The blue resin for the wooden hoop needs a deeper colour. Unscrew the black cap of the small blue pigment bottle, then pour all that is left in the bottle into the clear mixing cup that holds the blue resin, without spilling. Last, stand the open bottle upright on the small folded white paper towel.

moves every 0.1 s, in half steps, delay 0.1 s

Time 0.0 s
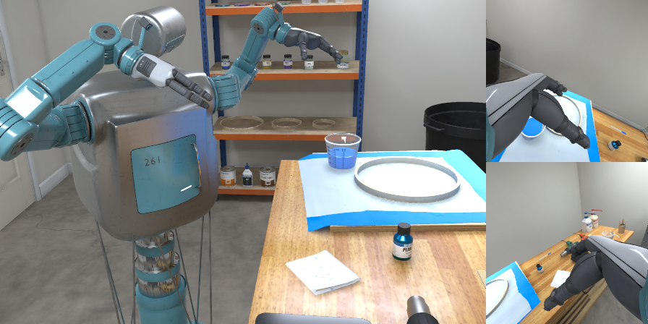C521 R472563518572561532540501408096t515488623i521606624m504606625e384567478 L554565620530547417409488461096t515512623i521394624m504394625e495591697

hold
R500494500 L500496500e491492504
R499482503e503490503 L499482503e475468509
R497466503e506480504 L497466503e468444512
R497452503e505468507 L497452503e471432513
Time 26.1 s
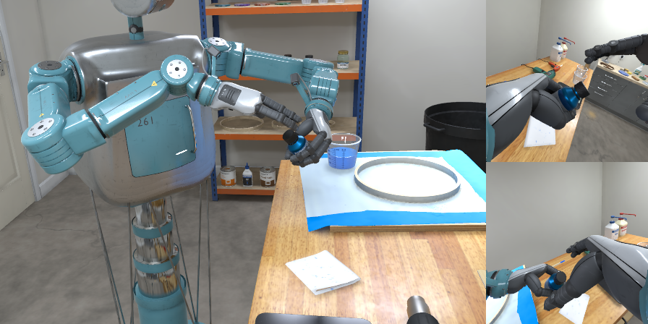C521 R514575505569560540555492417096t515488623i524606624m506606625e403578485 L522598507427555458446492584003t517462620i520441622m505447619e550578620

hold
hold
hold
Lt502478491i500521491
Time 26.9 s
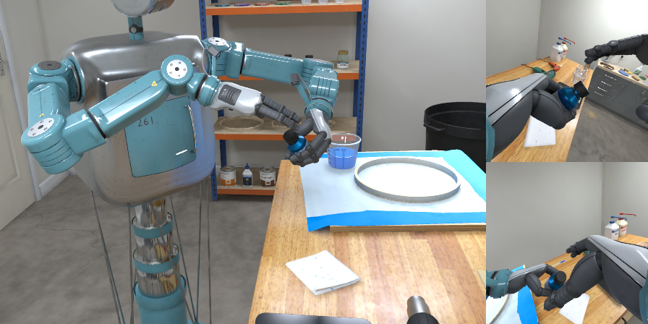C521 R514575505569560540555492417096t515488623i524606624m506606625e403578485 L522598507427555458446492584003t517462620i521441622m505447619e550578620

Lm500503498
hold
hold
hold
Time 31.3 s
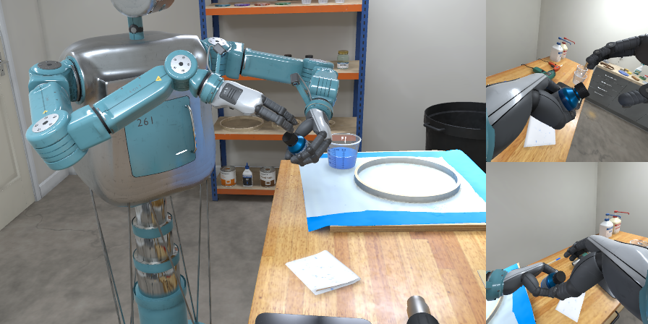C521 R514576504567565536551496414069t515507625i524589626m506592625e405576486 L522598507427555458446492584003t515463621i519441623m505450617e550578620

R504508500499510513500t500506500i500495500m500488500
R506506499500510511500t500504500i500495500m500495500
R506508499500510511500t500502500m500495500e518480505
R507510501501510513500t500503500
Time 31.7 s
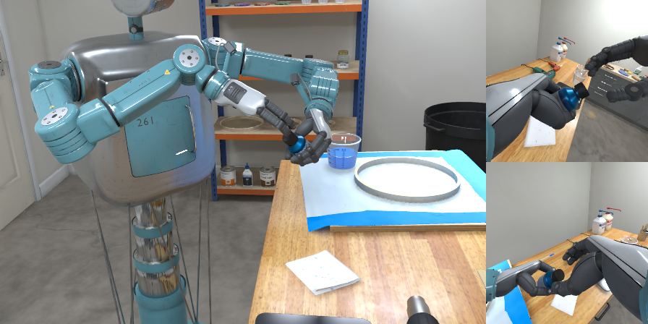C521 R515578504564570532544500410051t515515625i524580626m506580625e409573487 L522598507427555458446492584003t515463621i519441623m505450617e550578620

R508510503501510513500t501519497i499491499m500490498
R508510503499508512500t500504499i500497499m500498499
R508512503499504507500t500497500i500501500m500501500
R509514505m500504501 Lt504479492m500501500
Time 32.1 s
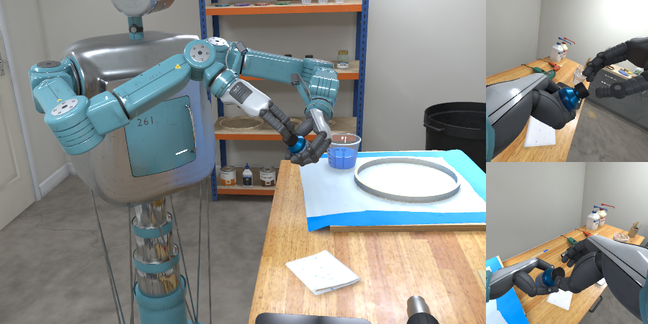C521 R517580504559576528538504408034t516525623i523573625m506574624e414570489 L522598507427555458446492584003t515463621i519441623m505450617e550578620

R511514504
R508510503
R505508502
R503504503
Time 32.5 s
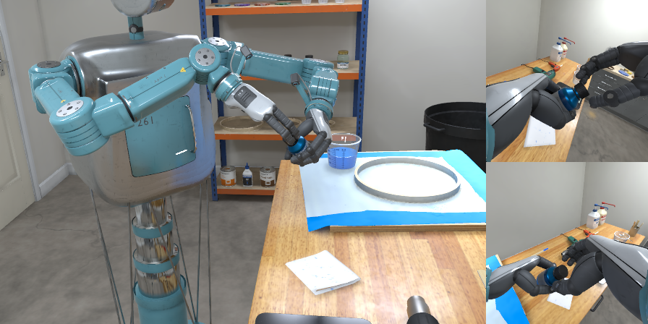C521 R518583505559576528538504408046t515516624i524577625m506578625e416571490 L522598507427555458446492584003t516463621i519441623m505449618e550578620

R503502501
hold
hold
hold
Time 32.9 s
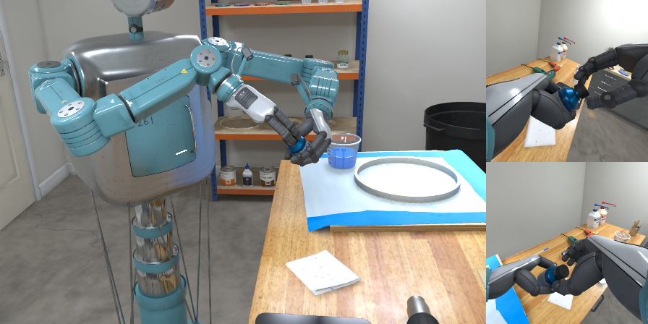C521 R519583505559576528538504408046t515516624i524577625m506578625e416571490 L522598507427555458446492584003t516463621i519441623m505449618e550578620

R500502500502500499500t500506500i500495500m500495500
R503504501504500498500
R503504501504500498500t500506500i500495500m500495500
R502504499504500498500t500505500i500495500m500495500
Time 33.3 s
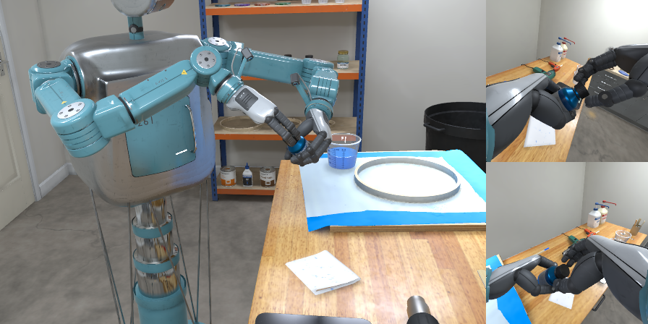C521 R519584505559575529538505408037t515521624i524573625m506573625e416571490 L522598507427555458446492584003t516463621i519441623m505449618e550578620

R502504499t500504500i500495500m500495500
Rt500504500i500495500m500495500
Rt500504500i500495500m500495500
Rt500504500i500495500m500495500
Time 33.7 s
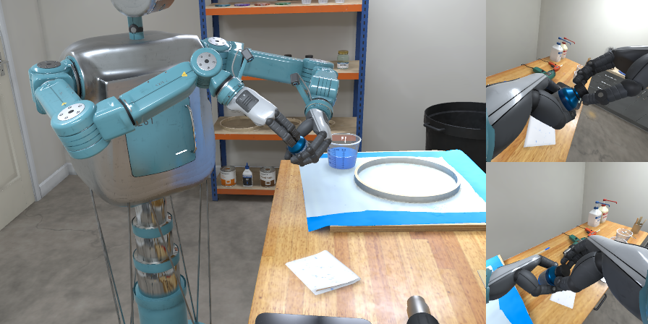C521 R520584505560574530538506408028t515525624i524568625m506568625e416572490 L522598507427555458446492584003t515463621i519441623m505449618e550578620

Rt500504500i500495500m500501500
Rt500505500i500497500m500501500
Rt500505499i500497499m500496499
Rt501516495i499491497m500490497
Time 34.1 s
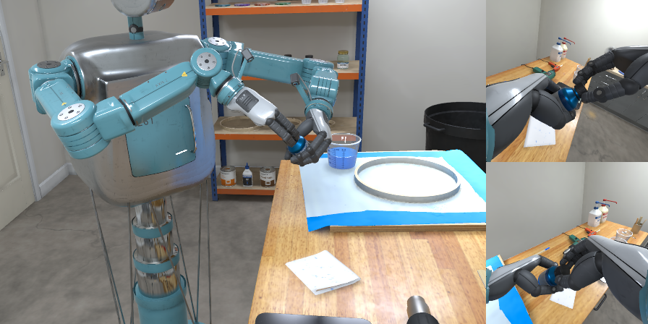C521 R520584505560574530538506408023t515529625i524565626m506568626e416572490 L522598507427555458446492584003t515463621i519441623m505449618e550578620

Rt502522492i498488496m500487495
hold
Rt502521492i498487496m499487495 Lt502484494i501515494
Rt502522492 Lt501494499i501505499m500501500
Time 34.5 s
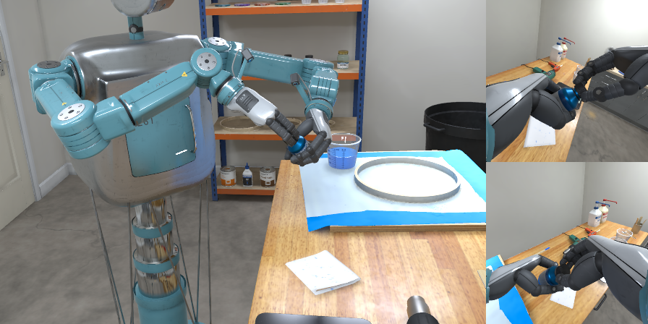C521 R520584505560574530538506408019t516531624i524564625m507566625e416572490 L522598507427555458446492584003t515463621i519441623m505449618e550578620

Lt500501500i500499500m500499500
Lt500501500
Lt501501500i499499500m500498500
Lt501501499i499499500m500497500
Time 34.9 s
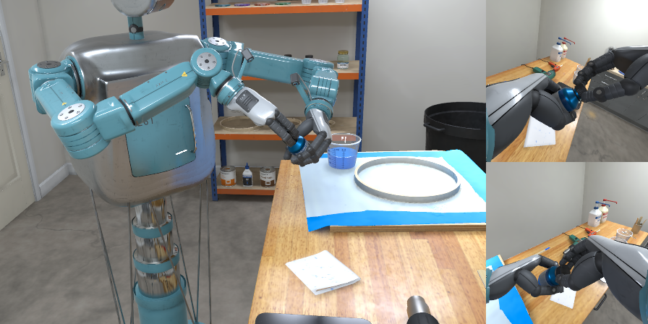C521 R520584505560574530538506408018t516530624i524562625m506565625e416572490 L522598507427555458446492584008t514466622i519439623m505448618e550578620

Lt501506500i500494500m500491502
Lt500516502i501485502m500481505
Lt500522503i501480502m500479506
Lt500520503i501481502m500478505
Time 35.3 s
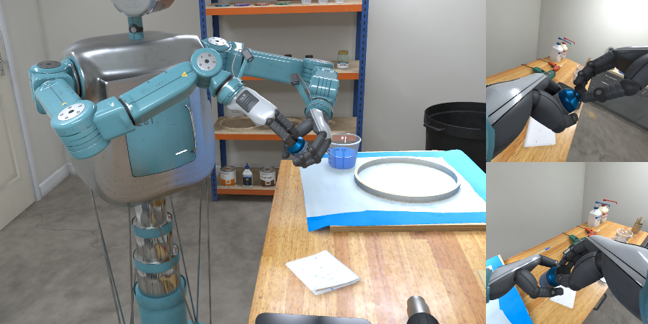C521 R520584505560574530538506408018t516530624i524562625m506565625e416572490 L522598507427555458446492584028t515475623i519429624m505435621e550578620

Lt500512501i502490500m499484502
Li502496500m499490501
Li501499500
Lm500498500
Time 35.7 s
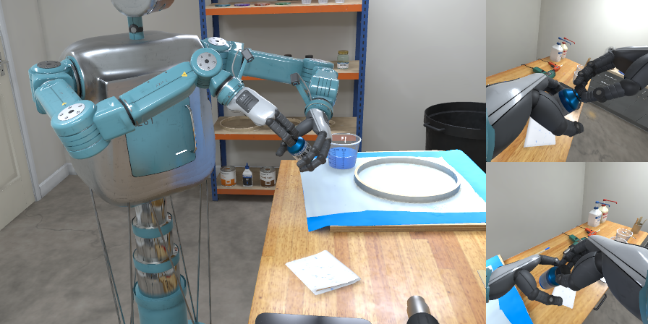C521 R520584505560574530538506408018t516530624i524562625m506565625e416572490 L522598507427555458446492584060t515491624i521416625m504416625e550578620

Lm500499500
hold
hold
hold
R495510502 L497510503
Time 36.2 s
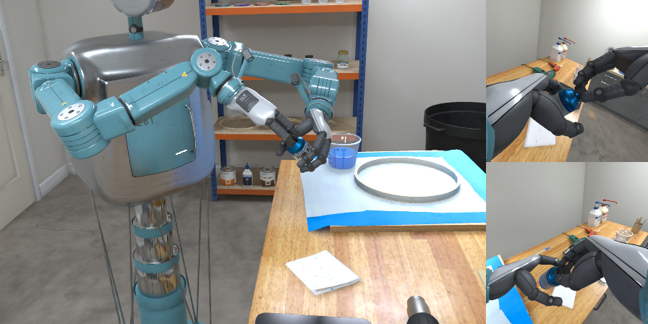C521 R520584505560574530538506408018t516530624i524562625m506565625e416572490 L522598507427555458446492584062t515491624i521415625m504415625e550578620

R488522503499502503500 L496520506499500498500
R486530504 L496526506496490491500
R487530506497502503500 L496524506494482481500
R485530505497504503500 L493524510492478477500
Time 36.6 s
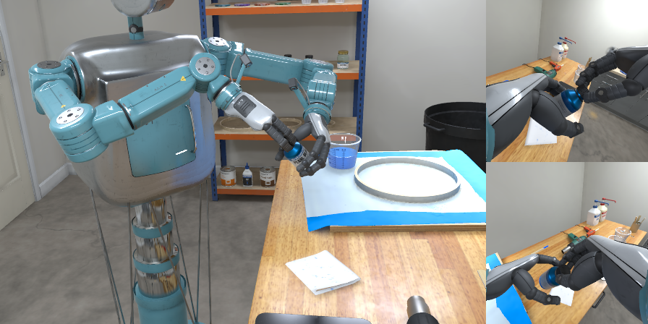C521 R518588506559575529538506408018t516530624i524562625m506565625e415574490 L522602508430556456443494582062t515491624i521415625m504415625e550579622

R485530505 L493522510492476477500
R486532504499504503500 L492522508492474477500
R487532506497504503500 L491522509492474477500
R486530504e492506497 L490522511492474477500
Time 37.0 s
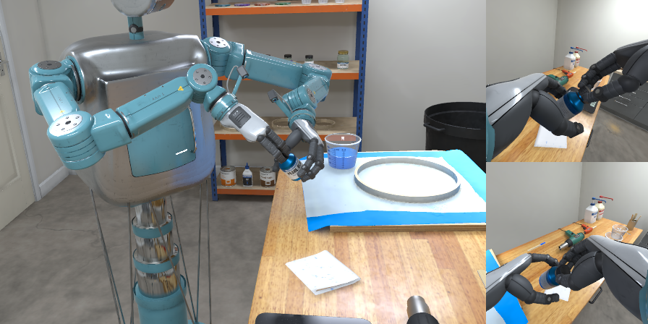C521 R515595507558577526535506407018t516530624i524562625m506565625e413578490 L521607509449564442430509571062t515491624i521415625m504415625e549585625

R485530506497502503500 L490522511492474477500
R485530505497504503500 L487522510491474475500
R486530504 L485524511491474475500
R486532504499502503500 L482528508492474477500e472548477
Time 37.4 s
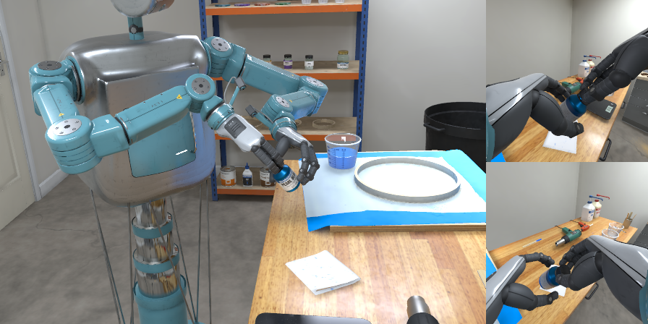C521 R512602508557579523533504406018t516530624i524562625m506565625e412580489 L520612511472567431421525556062t515491624i521415625m504415625e545595624

R485530505497504503500 L480530504492474477500
R485530505497504503500 L477532503492474477500
R487528506499502503500 L480532504493476479500
R491522504499502503500 L484524503495482485500
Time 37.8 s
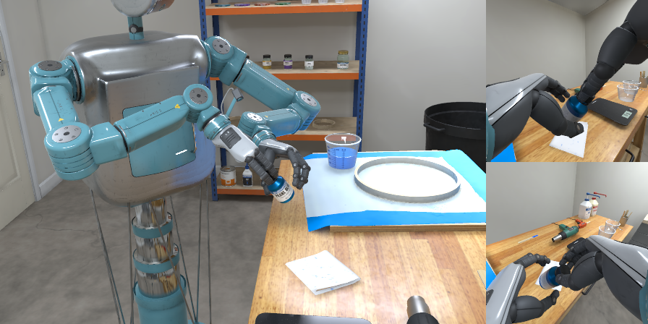C521 R508608509556580521530503405018t516530624i524562625m506565625e410584490 L516618513497565424418542538062t515491624i521415625m504415625e538606619

R495514502 L492514501498488490500
R498506501 L496506500
L497504499499498498500
hold
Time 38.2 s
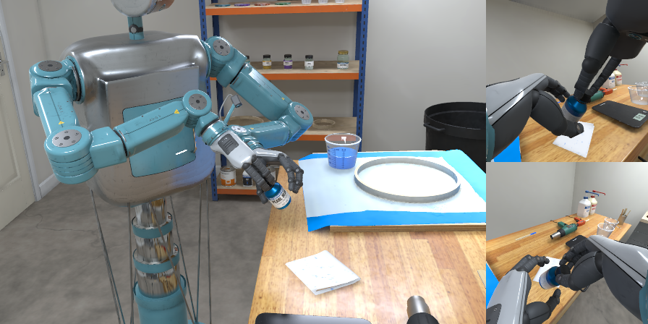C521 R507612509555581520529503404018t516530624i524562625m506565625e409586490 L515621513510562423418549529062t515491624i521415625m504415625e533612616

hold
R500500500 L500500500501498502500t500497500i500503500m500503500
Lt500494500i500505500m500505500
L498502501503498503500
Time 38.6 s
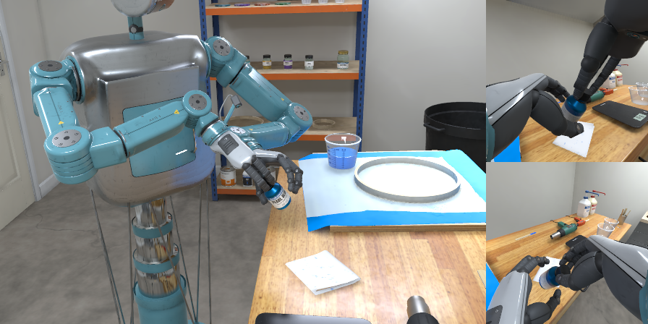C521 R507612509555581520529503404018t516530624i524562625m506565625e409586490 L514622513511562423418549528061t515491624i521415625m504415625e532612615

L498502501503496503500t500495500i500505500m500505500
L498500501t500496500i500505500m500505500
Lt500496500i500505500m500505500
Lt500496500i500505500m500505500
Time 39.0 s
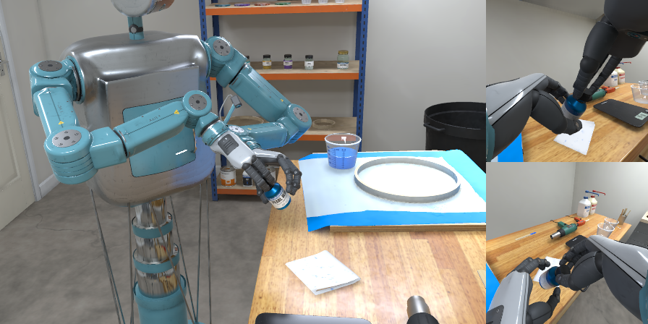C521 R507612509555581520529503404018t516530624i524562625m506565625e409586490 L514622513511564424416547527050t515485624i521421625m504421625e532613614

Lt500496500i500505500m500505500
Lt500496500i500505500m500505500
Lt500500501i500505500m500505500
Lt500494499i500504499m500502499
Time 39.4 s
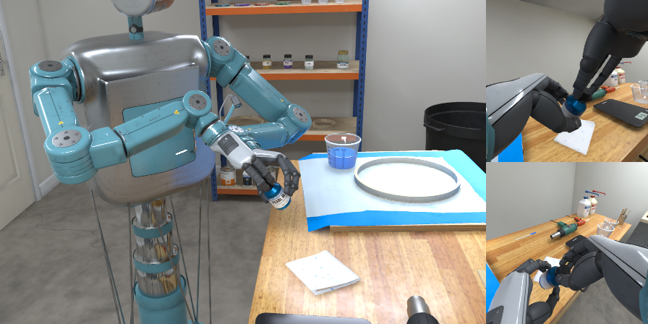C521 R507612509555581520529503404018t516530624i524562625m506565625e409586490 L514622513511564424416547527040t515482624i521427626m504427625e532613614

Lt502477495i500513497m500506498
Lt503462487i500522493m500510496
Lt504460485i499525492m501512496
Rt501522492i497489496m500489496 Lt504459484i499527490m501515495
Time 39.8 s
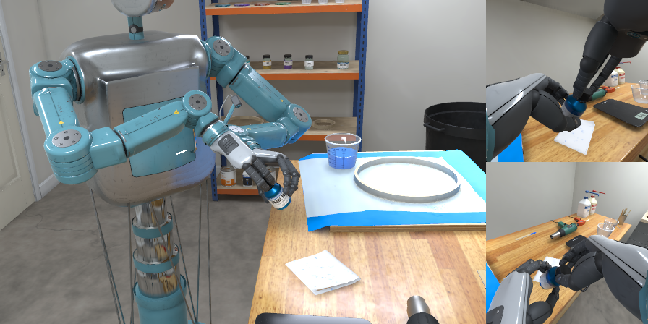C521 R507612509555581520530503404018t516530624i524562625m506565625e409586490 L514622513511564424416547527036t515479624i521429625m504428625e532613614

Li499528490
Rt502527490i497487496m500487495
Rt504538481i497481492m500481491
Rt505540480i497480492m500480491
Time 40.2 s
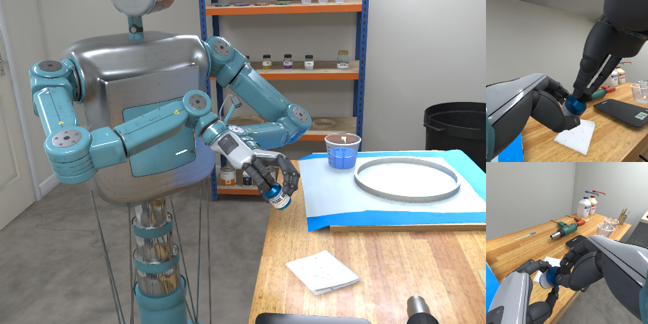C521 R507612509555581520529503404019t515530624i523562625m506565625e409586490 L514622513511564424416547527035t515479624i523429625m505428625e532613614

Ri497479491m499479490
Rt505542478i497478491m498478490
Rt506547473i497475489m498475488
Rt505542478i498478491m499478490
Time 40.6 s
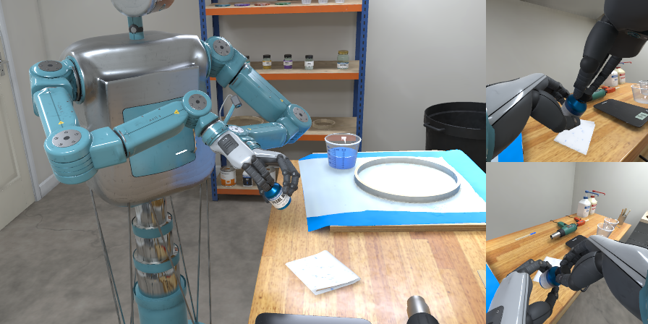C521 R507612509555581520529503404018t515531624i522562625m506565625e409586490 L514622513511564424416547527035t515479624i523429625m505428625e532613614

R500500500498498501500t505540479i498480491m500479490 Lt506460484
R500500500493492499500t506541478i496482492m502476488
R500500500489482494500t506539480i496483493m500478489
R500500500483474492500t506542477i496482492m499477488
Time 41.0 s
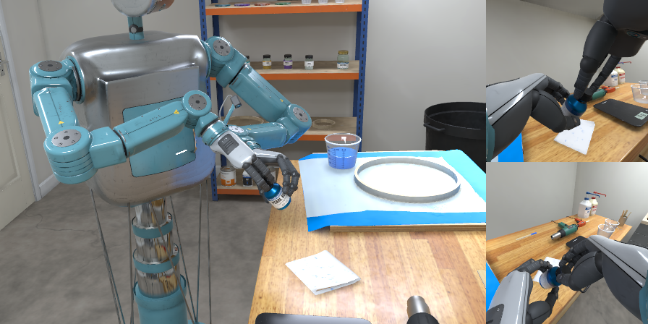C521 R507612509555581519532501405016t515531624i524559624m506565626e409585490 L514622513511564424416547527035t515479624i523430625m505429625e532613614

R498500501479468492500t506547472i495478490m497475487
R498502501478468490500t506549468i495475487m501472484e468492486
R500502500478468490500t504543474i496478489m504474486
R500500500479468492500t503547470i495474487m502472484
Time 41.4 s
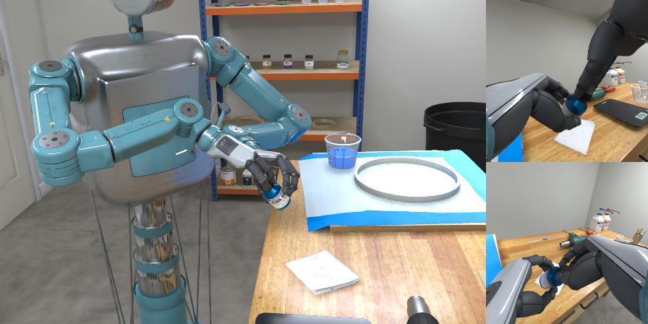C521 R507612509556581519550485415014t519534623i524560625m503564625e403585487 L514622513511564424416547527035t516479624i523430625m505429625e532613614

R498500501479468492500t502548467i496472485m501471483
R497502499479468492500t502539471i500479489m499474485 Lt507458483i497525491m500513496
R496504502481470491500t501529478i497474487m499488494 Lt512457483i496522492
R497504503489480494500m500493498
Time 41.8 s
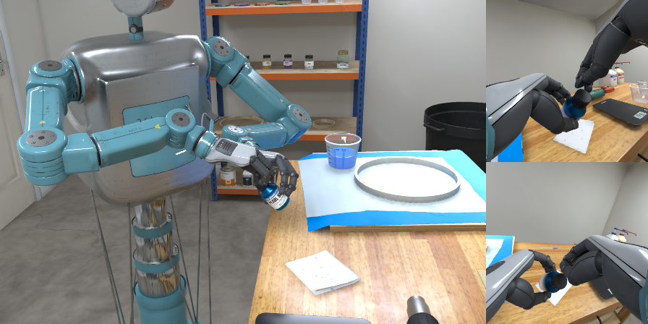C521 R507611509557580519567469432000t522553616i523558624m505544615e397584485 L513622513511564424417548528035t509481624i523433624m505429625e532613614

Rt501529478i495471486m500499502
Rt500527480i494471487m500500503
Rt501529477i494469485m500498501 Lt511457483
R500500500500500500500t501530476i494467484m500497499 L500500500500500500500
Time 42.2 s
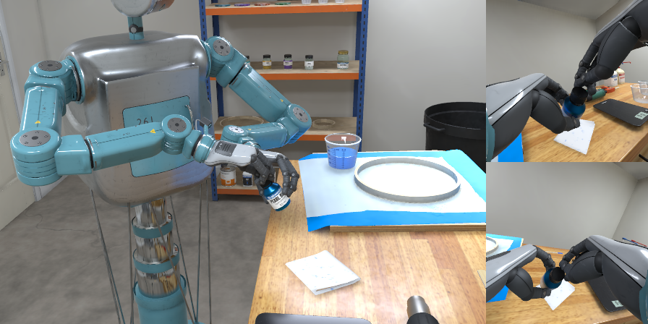C521 R507612509557580520572464441000t522555616i523560625m505536613e394584484 L514622513511564424417548527035t513481624i520432625m504431624e532613615

Rt502531475i493466483m500496498
hold
Ri492465482 Lm500509497
Rt502531474i492464482
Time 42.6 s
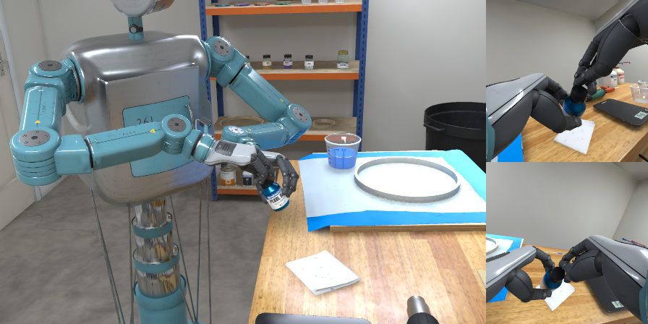C521 R507611509557580520572463441000t522557616i524561626m505533612e394583484 L514623513511564424417548528035t517481625i520431625m504432624e532613615

R497500499t502530474i492465482 L503498501
R488494492t500525479i492468485m500502502 L512498503
R478490486504502498500t499519484i493472488m500505504 L523500507500498504500t506456482
R473494479514508496500t501526477i492467484m500501501 L534506511501498513500
